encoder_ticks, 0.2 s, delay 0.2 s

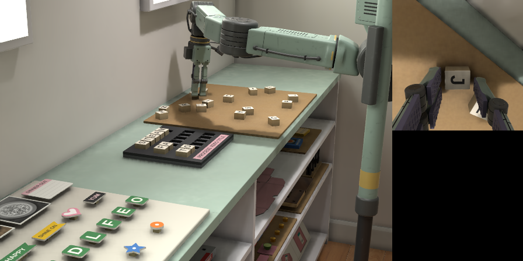R joints -44 96 90 67 88 90 84, 866 121 41, 6 4 -100, 95 -30 4, 39. Torso joints 554. Base. Camera -855 1239 547, 80 -52 -30, -54 -84 0
1550,3138,3071,2815,3052,3076,2998,39,554,0,0,2048

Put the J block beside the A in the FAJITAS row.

1548,3133,3074,2817,3056,3068,2998,0,554,0,0,2048
